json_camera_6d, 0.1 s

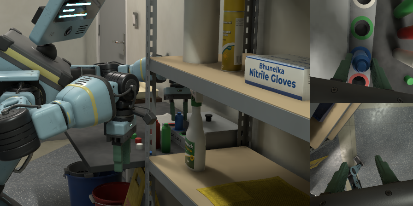R -86 159 1286, 0 98 22, -25 21 -95, 55. L 97 58 1930, 4 100 -1, -98 3 -19, 38. Base. Camera 576, 1 -98 -22
{"right": {"position": [-0.086, 0.159, 1.286], "rotation": [0.969, 0.054, -0.241, -0.247, 0.211, -0.946], "gripper": 0.055}, "left": {"position": [0.097, 0.058, 1.930], "rotation": [0.185, -0.013, -0.983, -0.982, 0.035, -0.185], "gripper": 0.038}, "base": [0.000, 0.000, 0.000]}

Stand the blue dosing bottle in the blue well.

{"right": {"position": [-0.086, 0.159, 1.286], "rotation": [0.969, 0.054, -0.241, -0.247, 0.210, -0.946], "gripper": 0.055}, "left": {"position": [0.097, 0.060, 1.931], "rotation": [0.185, -0.014, -0.983, -0.982, 0.034, -0.185], "gripper": 0.046}, "base": [0.000, 0.000, 0.000]}
